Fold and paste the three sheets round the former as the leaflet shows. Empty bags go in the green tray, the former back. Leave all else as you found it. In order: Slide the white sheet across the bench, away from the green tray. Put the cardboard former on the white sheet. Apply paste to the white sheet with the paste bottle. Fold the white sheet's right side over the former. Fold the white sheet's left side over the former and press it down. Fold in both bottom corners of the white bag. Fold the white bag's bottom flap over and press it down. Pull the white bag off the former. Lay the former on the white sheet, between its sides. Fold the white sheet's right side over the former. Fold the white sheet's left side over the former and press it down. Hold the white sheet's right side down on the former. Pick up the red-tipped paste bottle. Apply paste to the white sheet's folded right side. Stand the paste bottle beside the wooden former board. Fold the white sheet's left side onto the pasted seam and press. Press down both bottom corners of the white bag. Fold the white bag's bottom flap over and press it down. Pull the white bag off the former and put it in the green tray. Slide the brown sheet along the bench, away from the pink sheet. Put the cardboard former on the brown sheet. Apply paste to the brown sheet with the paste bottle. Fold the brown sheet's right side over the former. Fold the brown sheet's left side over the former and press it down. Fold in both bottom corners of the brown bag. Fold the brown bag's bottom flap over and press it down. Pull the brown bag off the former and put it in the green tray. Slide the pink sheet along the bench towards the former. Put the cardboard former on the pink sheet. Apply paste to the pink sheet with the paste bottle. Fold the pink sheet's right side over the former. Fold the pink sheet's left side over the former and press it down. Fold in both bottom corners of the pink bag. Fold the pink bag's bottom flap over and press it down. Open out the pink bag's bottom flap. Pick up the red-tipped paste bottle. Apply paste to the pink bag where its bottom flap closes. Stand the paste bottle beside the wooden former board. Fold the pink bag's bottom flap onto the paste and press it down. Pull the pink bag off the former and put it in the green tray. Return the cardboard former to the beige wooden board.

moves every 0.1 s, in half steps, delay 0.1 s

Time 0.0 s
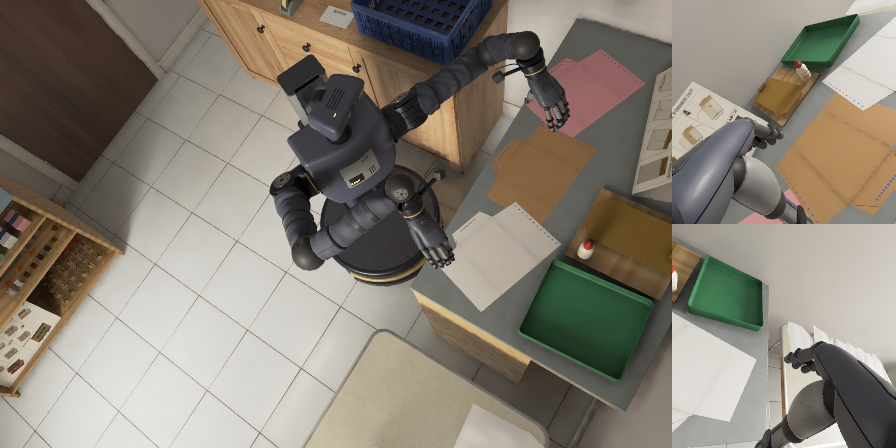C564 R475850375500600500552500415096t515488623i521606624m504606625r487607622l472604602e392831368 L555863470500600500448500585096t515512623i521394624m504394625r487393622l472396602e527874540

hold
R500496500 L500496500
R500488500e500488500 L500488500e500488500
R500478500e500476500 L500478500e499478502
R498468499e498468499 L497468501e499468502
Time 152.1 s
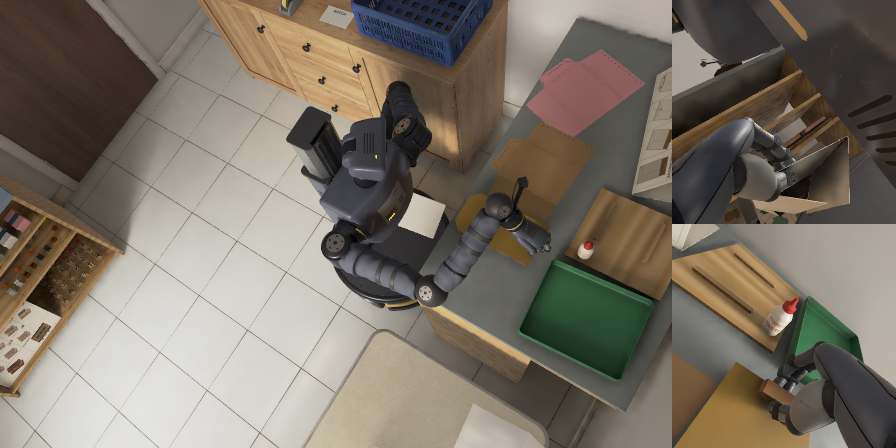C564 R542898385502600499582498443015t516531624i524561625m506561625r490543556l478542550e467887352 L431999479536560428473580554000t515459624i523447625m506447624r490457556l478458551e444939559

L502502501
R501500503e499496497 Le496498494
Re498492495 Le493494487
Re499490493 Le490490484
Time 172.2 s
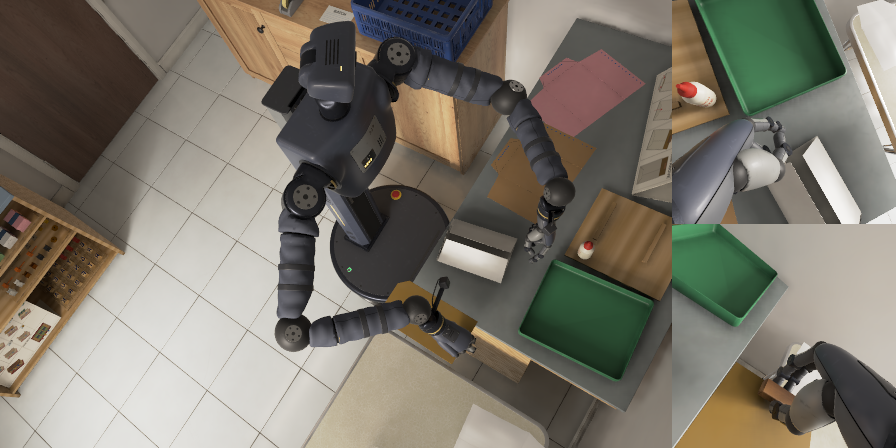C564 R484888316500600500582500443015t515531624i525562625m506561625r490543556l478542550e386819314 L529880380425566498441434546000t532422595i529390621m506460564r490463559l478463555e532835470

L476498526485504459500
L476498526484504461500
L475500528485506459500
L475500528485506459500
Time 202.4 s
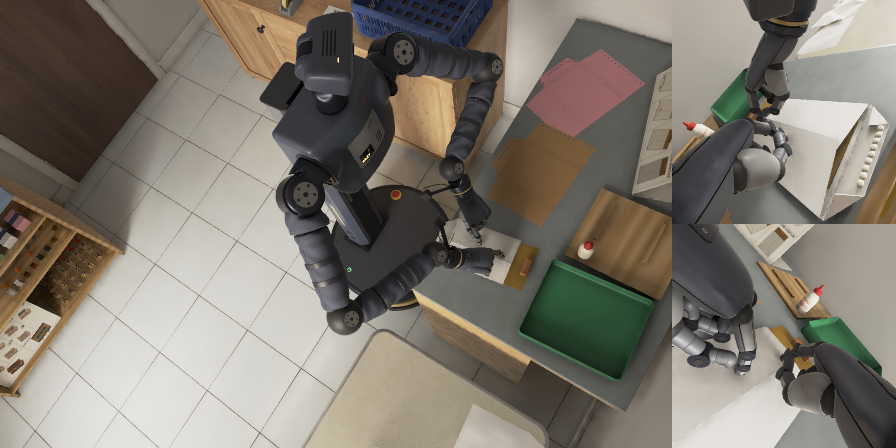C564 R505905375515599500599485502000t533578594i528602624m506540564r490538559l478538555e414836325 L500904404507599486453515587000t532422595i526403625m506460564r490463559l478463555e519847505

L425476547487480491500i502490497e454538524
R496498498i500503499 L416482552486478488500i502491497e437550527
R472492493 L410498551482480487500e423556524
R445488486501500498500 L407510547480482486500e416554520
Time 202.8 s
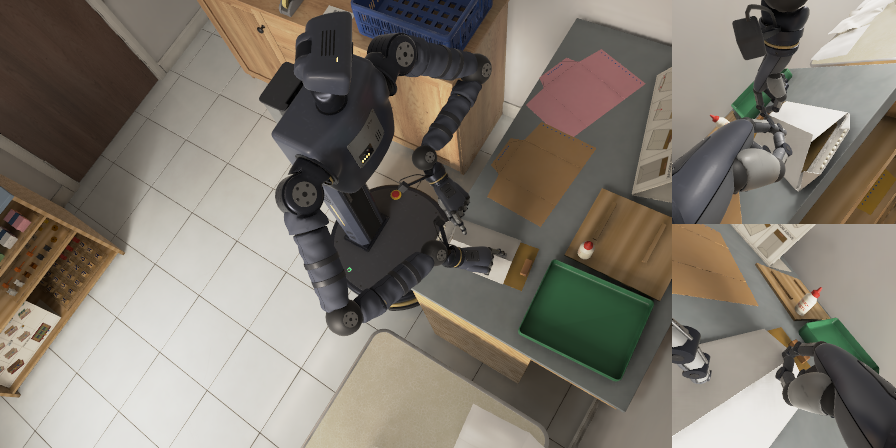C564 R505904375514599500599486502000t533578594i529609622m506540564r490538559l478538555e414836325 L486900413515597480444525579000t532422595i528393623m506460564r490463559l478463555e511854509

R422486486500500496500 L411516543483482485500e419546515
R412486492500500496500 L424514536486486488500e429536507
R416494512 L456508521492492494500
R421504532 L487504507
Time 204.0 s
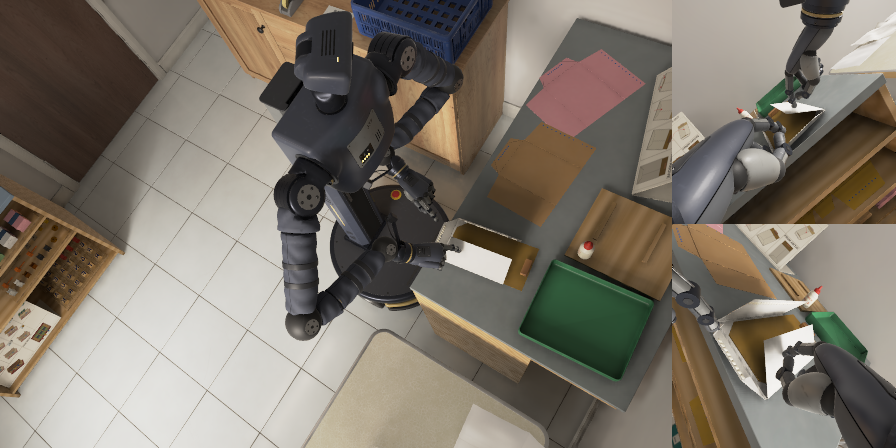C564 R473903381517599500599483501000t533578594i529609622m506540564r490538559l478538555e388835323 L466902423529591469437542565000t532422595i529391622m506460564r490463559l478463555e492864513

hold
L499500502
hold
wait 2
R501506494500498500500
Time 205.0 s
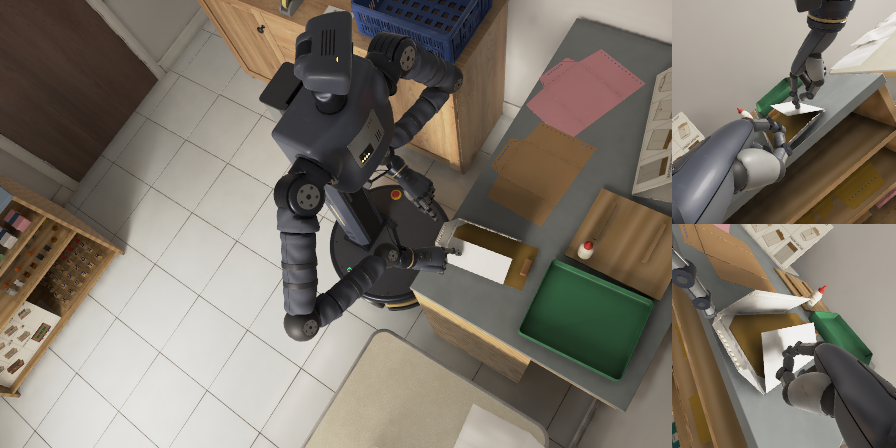C564 R473906378517599501598483507000t533578594i529610622m506540564r490538559l478538555e387833322 L466902423529591469437542565000t532422595i529391622m506460564r490463559l478463555e492864513

R502520483500490500500 L518508478492484489500
R500520487500494500500 L526512471490480488500
R498520490500496500500 L533512470490480488500
R496518494 L543510472495486493500e504506475
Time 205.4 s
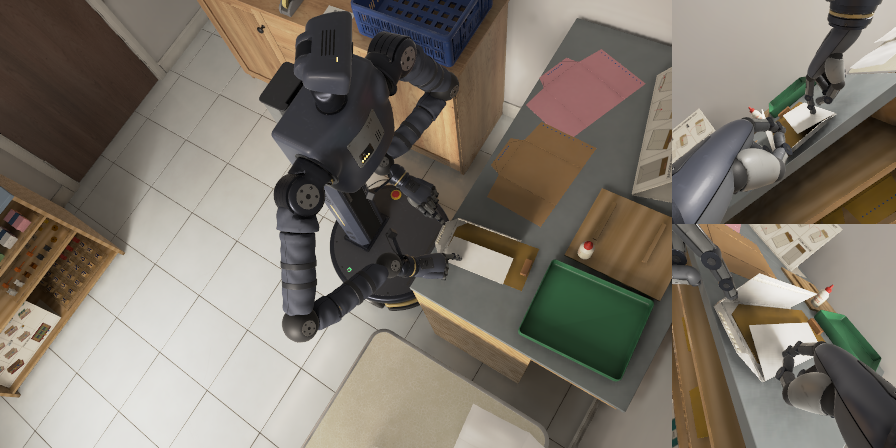C564 R473910374517599502598483513000t533578594i529610622m506540564r490538559l478538555e387832322 L471904418539586468433550555000t532422595i529391622m506460564r490463559l478463555e488867509

R499514497 L547508477e521496484
R499512497 L548506484e526490497
L545502496e526488506
Ri500497501 L536494513498500499500e524484519
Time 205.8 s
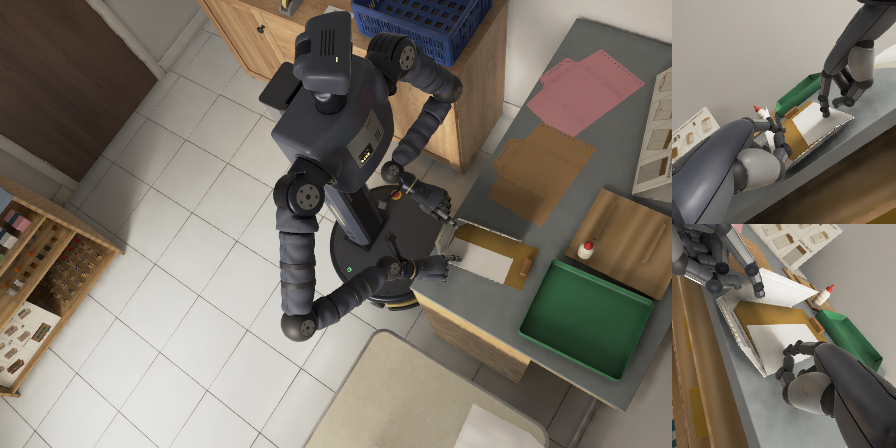C564 R473912374518598503597481514000t533578594i529612620m506540564r490538559l478538555e386833322 L481906413542585469432553551000t532422595i529391622m506460564r490463559l478463555e491867506

Ri500496501 L528488530e522480531
L523488538501500503500e521478538
Ri499495502 L523492543503500504500e521474542
Ri499496502 L523498543505500507500e521472542
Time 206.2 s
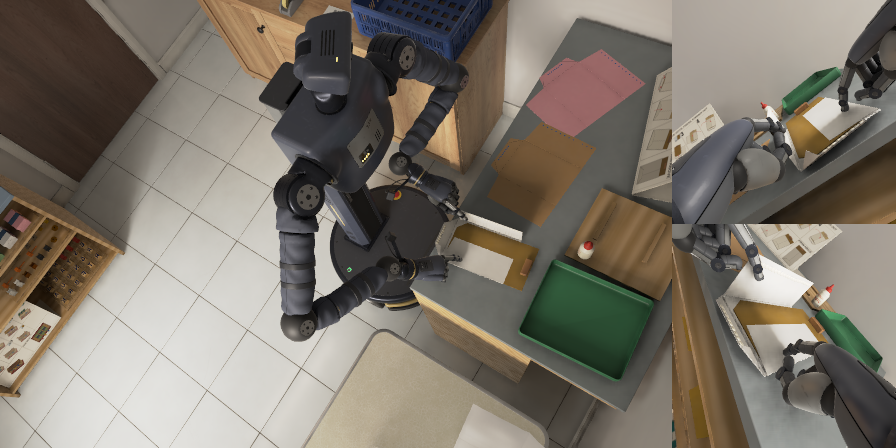C564 R473912374519598503597481514000t533578594i529612620m506540564r490538559l478538555e385833322 L488903421541586469431552551000t532422595i529391622m506460564r490463559l478463555e497861514

Ri499496502 L521502544508500511500e522470540
Ri499495502 L520512541509500513500
Ri499494503 L519520538511500514500
L518528531513500515500
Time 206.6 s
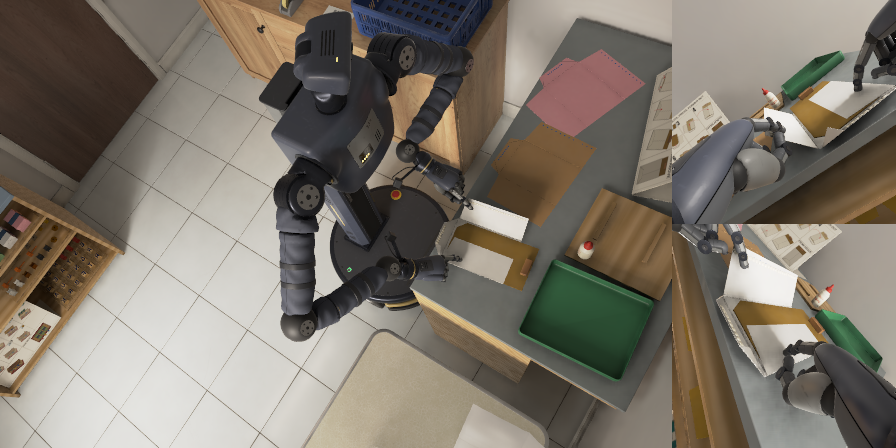C564 R473912374519598503597481514000t533578594i529612620m506540564r490538559l478538555e385833322 L491906431533591475427541554000t532422595i529390622m506460564r490463559l478463555e502855523

Ri499494503 L512532524513500515500
L507528513510500512500
Ri499494502 L503522504506500510500
L500514500
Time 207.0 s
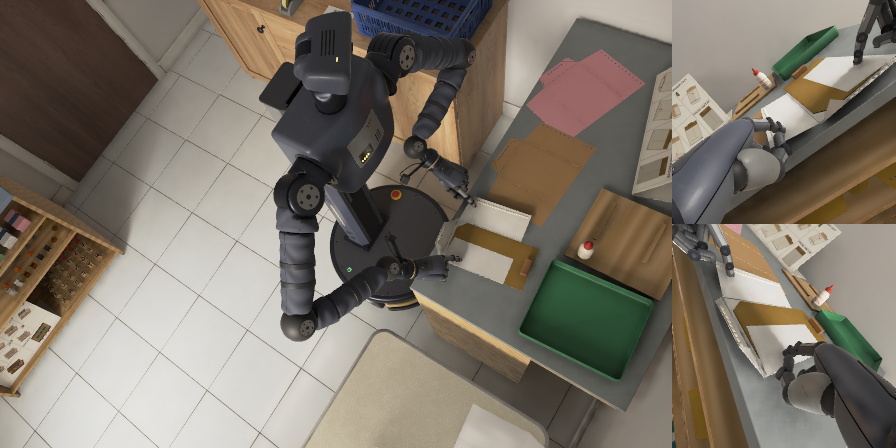C564 R473912374519598503597481514000t533578594i529611621m506540564r490538559l478538555e385833322 L493911435525595481424531557000t532422595i529390622m506460564r490463559l478463555e503852525

Ri499494502 L501504498502500501500
L498492499
L496482498
L492472494e505498494
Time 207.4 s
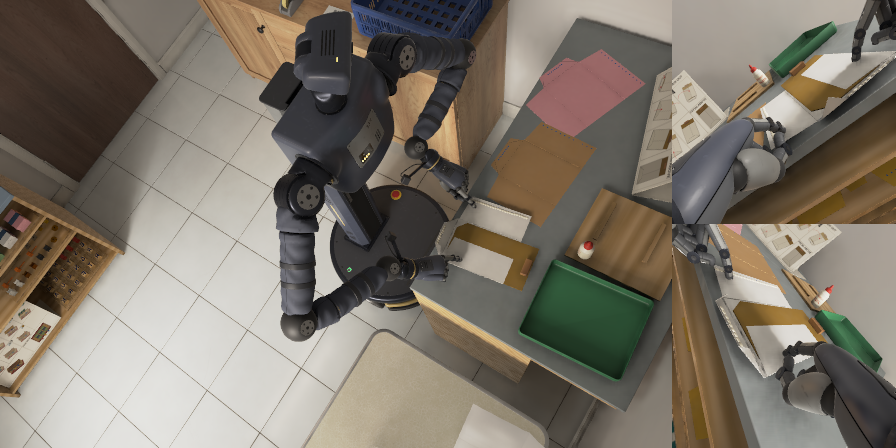C564 R473912374519598503597481514000t533578594i529611621m506540564r490538559l478538555e385833322 L492911434523596482424530557000t532422595i529390622m506460564r490463559l478463555e503852525

Ri499494502 L487462489
L483456485
Ri499493502 L481454479
L480448477
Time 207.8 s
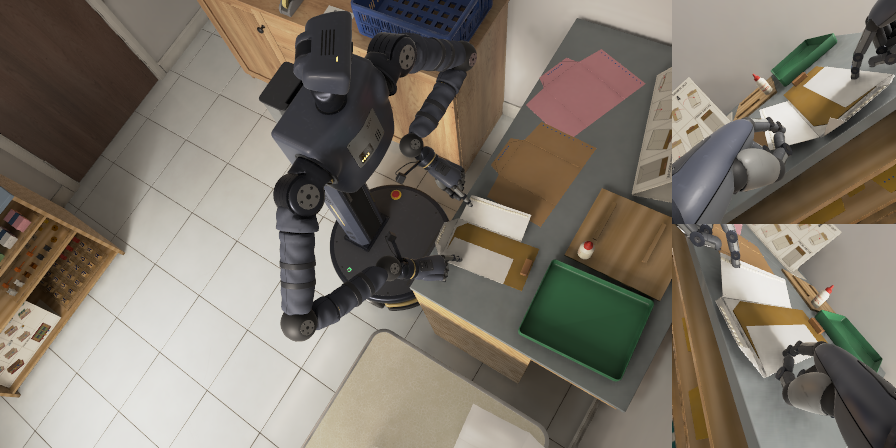C564 R473912374519598503597481514000t533578594i529611621m506540564r490538559l478538555e385833322 L489901431523596482423530557000t532422595i529390622m506460564r490463559l478463555e503854522

L480442472497500496500e495522466
L482442469496500494500e494524459
L485446468496500494500e492524458
L490466479497500496500
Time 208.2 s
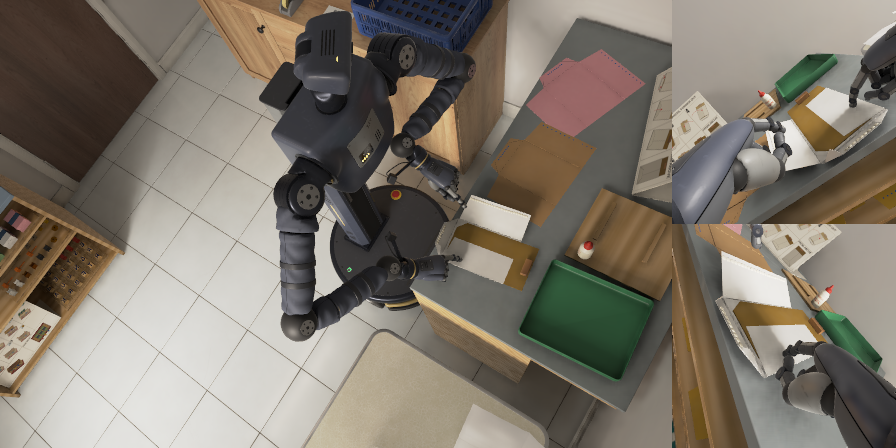C564 R473912374519598503597481514000t533578594i529610621m506540564r490538559l478538555e385833322 L485890426526595480424533557000t532422595i529390622m506460564r490463559l478463555e502858516

Ri499493502
hold
Ri499492503
hold
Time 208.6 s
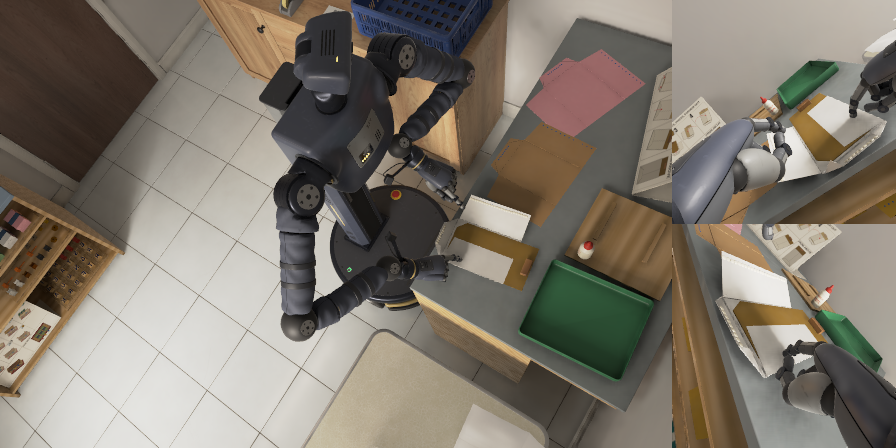C564 R473912374519598503597481514000t533578594i529610621m506540564r490538559l478538555e385833322 L484887424527594479425534556000t532422595i529390622m506460564r490463559l478463555e501860512

hold
L501500498
L502502496
hold
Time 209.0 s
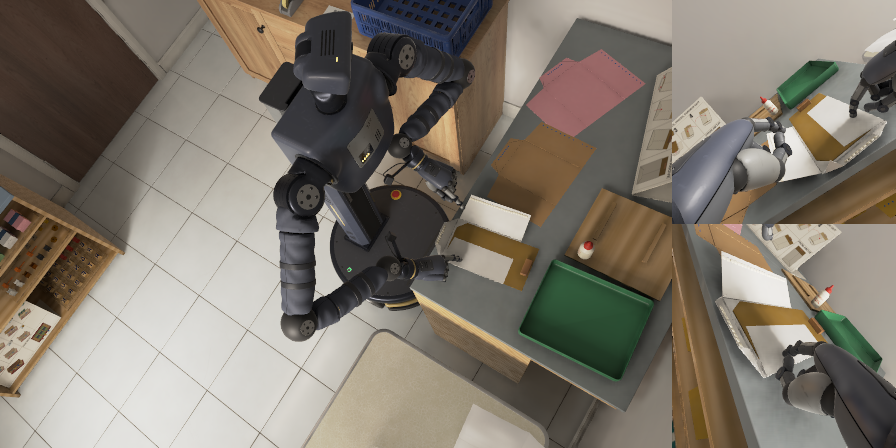C564 R473912374519598503597481514000t533578594i529610621m506540564r490538559l478538555e385833322 L484887424527594480425534556000t532422595i529390622m506460564r490463559l478463555e501860512

L501500498
hold
Ri499492503
Lt500502502
Lt499515515i498501501m500501512r500500501
Lt493547531i497502502m499490540l500499501
Lt488574528i495504503m500459557r500498505l501500501
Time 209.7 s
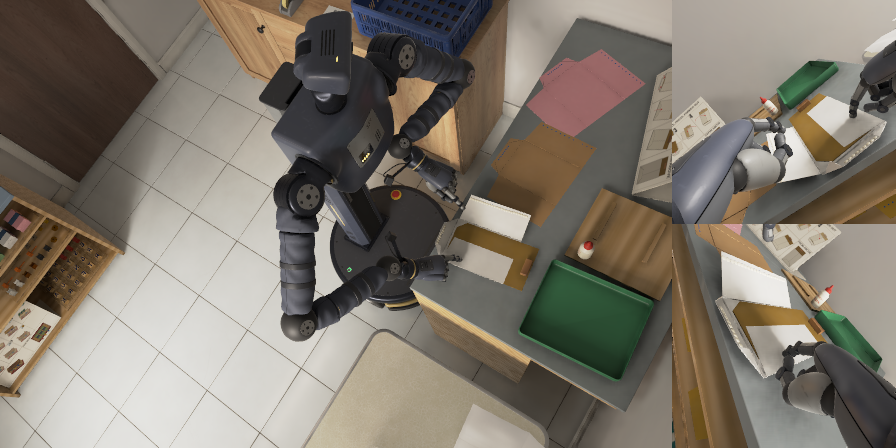C564 R473912374519598503597481514000t533578594i529610621m506540564r490538559l478538555e385833322 L484887424527594479425534556000t532425599i529390622m506461567r490463559l478463555e501860512

Lt486571514m500436546r500499504l501499504
Lt488547499m501444521
Lt493523495r500500502
Ri499492502 Lm501489499
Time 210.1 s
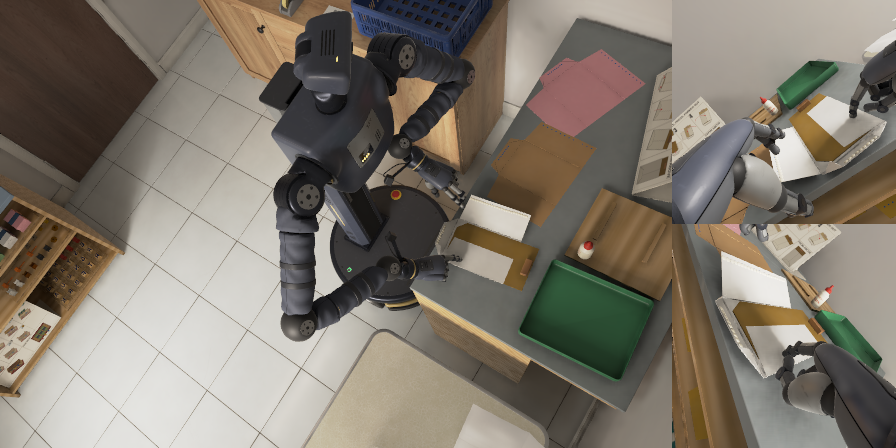C564 R473912374519598503597481514000t533578594i529610621m506540564r490538559l478538555e385833322 L484887424527594479425534556088t518503626i524396625m506405626r490461563l479462558e501860512

Li500498499r500499501l500499501
Lr500499501
R498506499 L508500497497498501500t500489502i500505501m500506500r500499502
R506498501 L530500490487492504500t500483502i500510500m500512500
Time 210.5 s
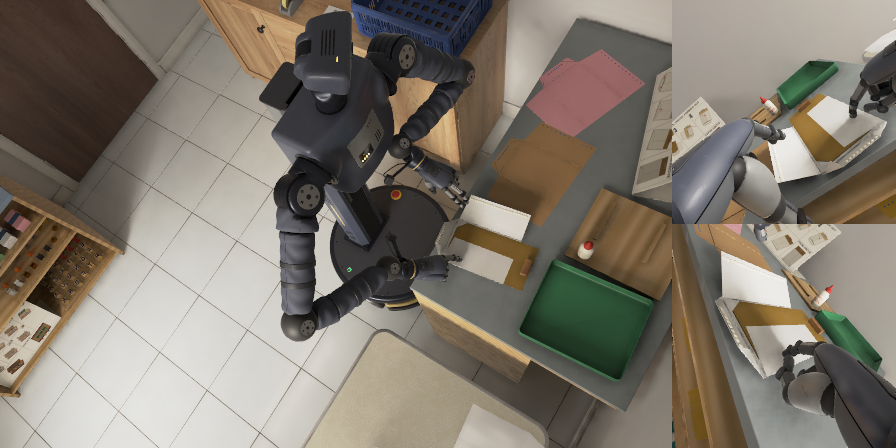C564 R473912374519598503597481514000t533578594i529610621m506540564r490538559l478538555e385833322 L484887424527594479425534556096t515512623i523398625m506394625r490461565l479461559e501860512

R510486503 L555500483477484506500m500512500
R507472504i499494502 L576502478469480509500t500496500m500512500e523476521
R511464496499498502500i500500501 L585502473465476512500t500497499m500505500e524476519
R531476482500492504500i501506499 L589500473462474512500i500504500m500504500e517480515
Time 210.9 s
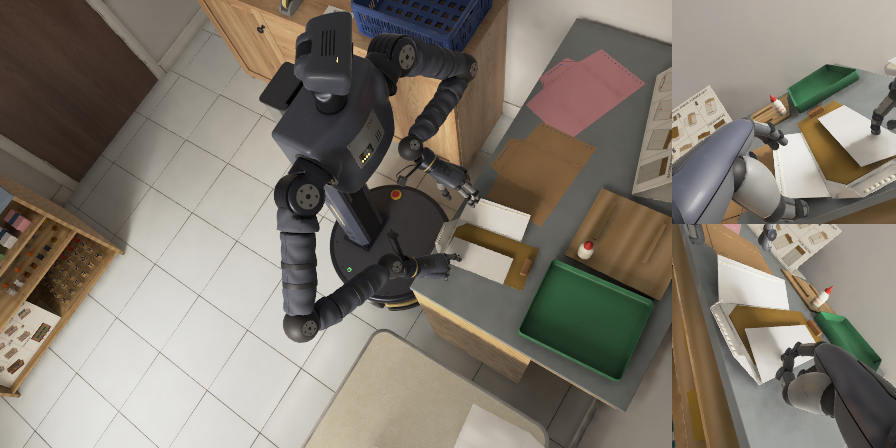C564 R475907374517598503597483514000t533578594i528602624m506540564r490538559l478538555e388830320 L498888419525590465416539539074t515497625i523408625m506409625r490460566l479461560e505855517

R556492468499488506500i501507498 L589500473461474512500t500495500i500502500m500501500r500499499e513484511
R575498457498486508500 L591502470461476512500t500499500i500501500r500499500
R582496452498484508500e597444481 L591502470461476512500i500501500m500501500
R585496451498482508500e607432487 L590502471462474512500
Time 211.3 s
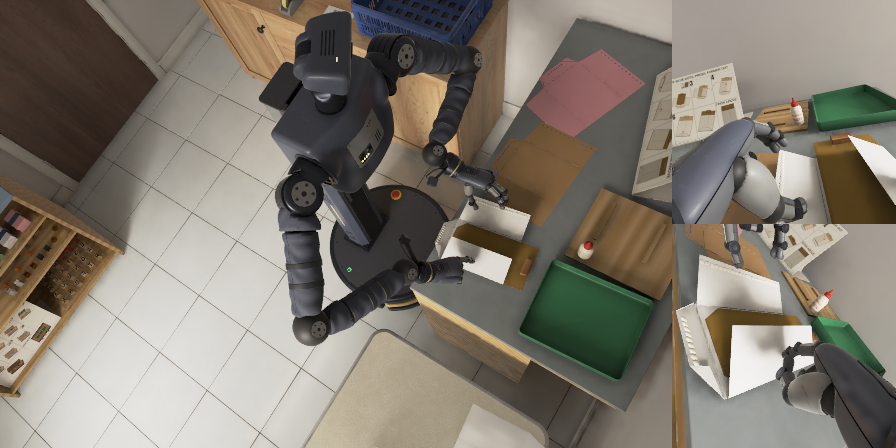C564 R488905367512599503596487523000t533578594i529609622m506540564r490538559l478538555e404821316 L518887412526579444408538510068t515493624i523410625m506411625r490460566l479461560e507853518

R577498454498484508500 L590502471462474512500t500501500
R558506464499488506500 L589502471461474512500
R537516476498494504500 L586502471461474512500e499514470
R515522487499498502500 L585502469461474512500e501514462
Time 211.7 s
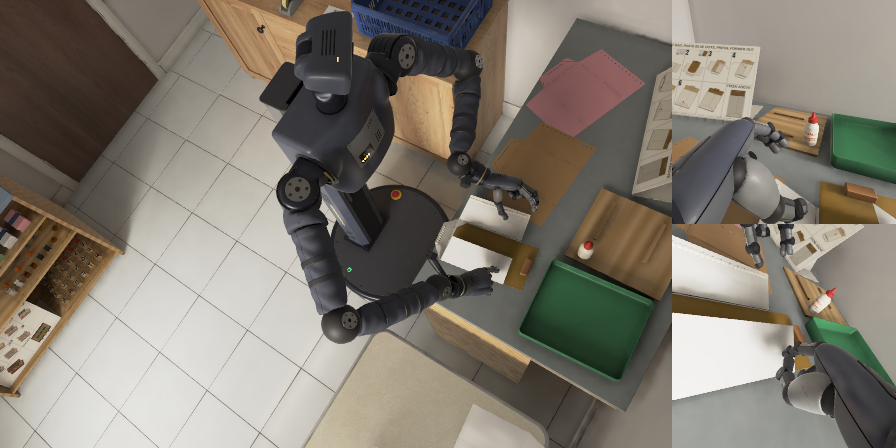C564 R503906358507600503594492534000t533578594i529610622m506540564r490538559l478538555e423810317 L538887405532563429406528482068t515494624i523411625m506411625r490459566l479461560e507855512

R500522496 L588502468462474512500e497518456
R495520497 L585502469462474512500e489524450
R496516498 L580500471463476511500e471534445
L569502474469480509500e458538445
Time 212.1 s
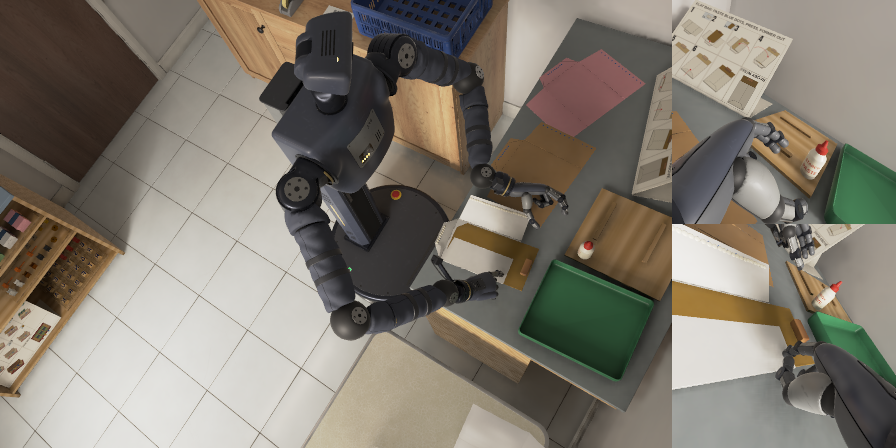C564 R503910357507600503594492535000t533578594i529611621m506540564r490538559l478538555e424812318 L556887398540546421409512461068t515494624i523411625m506411625r490459566l479461560e506859505

L552506481478484509500e461532453
Ri499497501 L525504490488490505500
L505502498
Ri499496501
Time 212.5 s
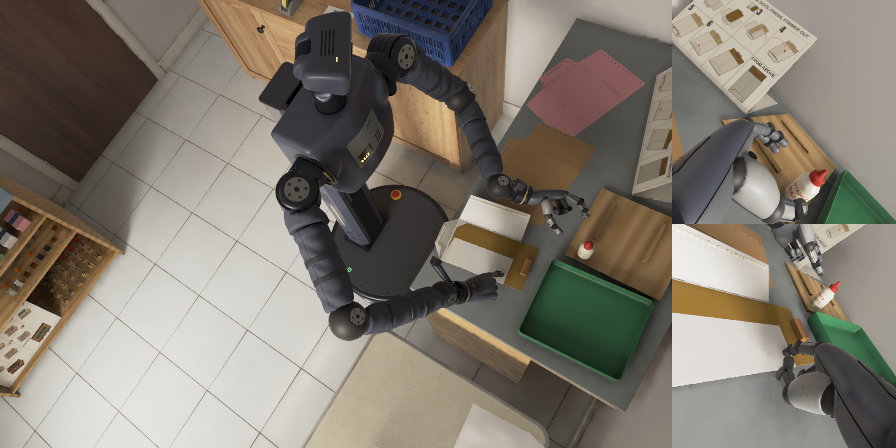C564 R503910357508600503593491535000t533578594i530612621m506540564r490538559l478538555e423813318 L567887394547534419414499449068t515494624i523411625m506411625r490459566l479461560e500865496

hold
Ri499495502 L501502498
R498508499i499496502
L501500498e482510496
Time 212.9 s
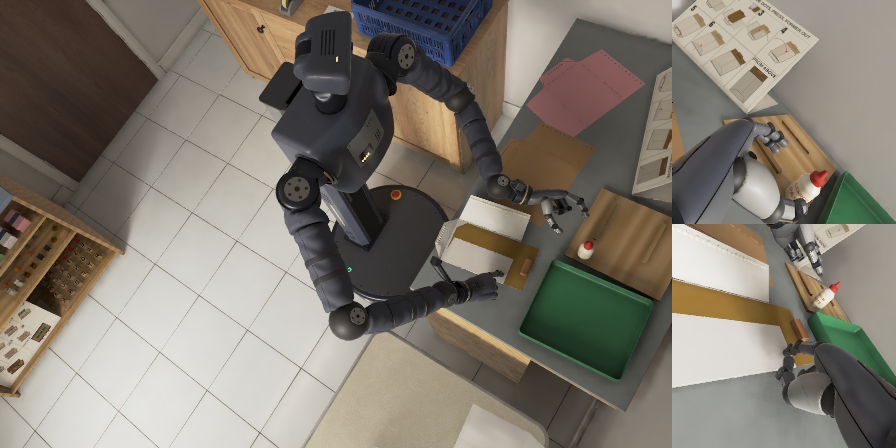C564 R503910357508600503593491535000t533578594i529612620m506540564r490538559l478538555e423813318 L567887395548534419414499449068t515494624i523411625m506411625r490459566l479461560e499865495

Ri498495502 Le459522488
Le445528484
Ri498494502 Le442528478
Le439524474
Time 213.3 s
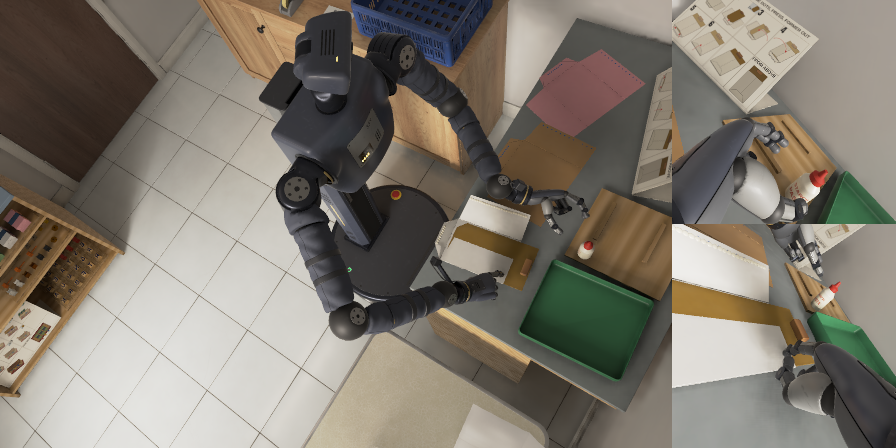C564 R503910357508600503593491535000t533578594i529611621m506540564r490538559l478538555e423813318 L567887394548534419414499449068t515494624i523411625m506411625r490459566l479461560e492869493

L501500498e439520470
Le441518466
Ri499494503 Le457512474
hold
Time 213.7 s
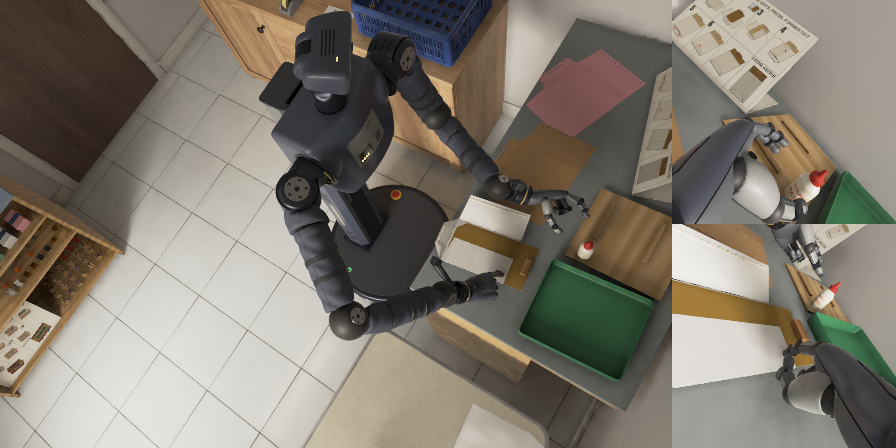C564 R503910357509600504593491535000t533578594i529611621m506540564r490538559l478538555e423813318 L567887394548534419414499449068t515494624i523411625m506411625r490459566l479461560e477874485

Ri499493503
Ri499494502
hold
L501502498
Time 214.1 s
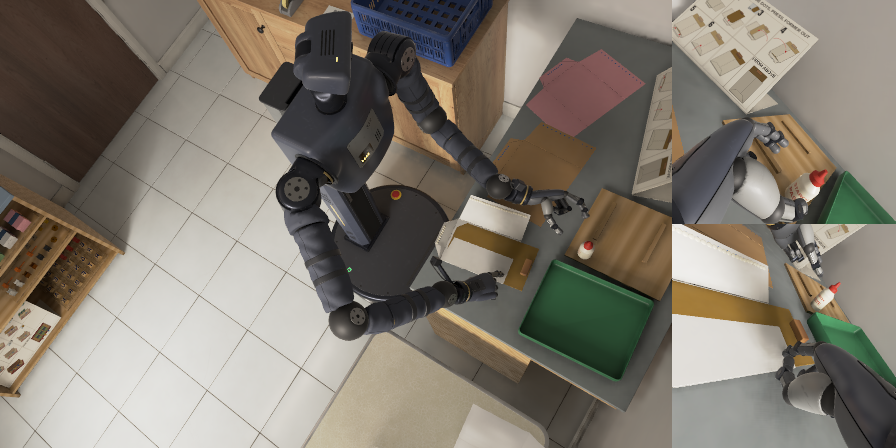C564 R504910357509600504593491535000t533578594i529610622m506540564r490538559l478538555e423813318 L567887394548534419414499449068t515494624i523411625m506411625r490459566l479461560e477874485

Ri499494502 L508512488
L514524476
L522534466
L525540459
